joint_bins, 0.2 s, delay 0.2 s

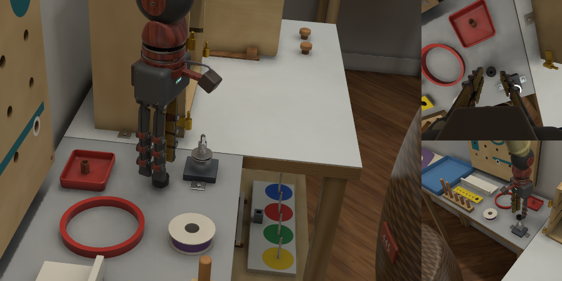R joints 22 28 33 95 1 23 6, 524 -197 52, 0 0 -100, -47 -88 0, 44. Torso joints 255. Camera 525 630 629, -8 -83 -55, -100 6 6

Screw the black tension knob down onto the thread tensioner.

128 133 130 125 128 125 127 85 128
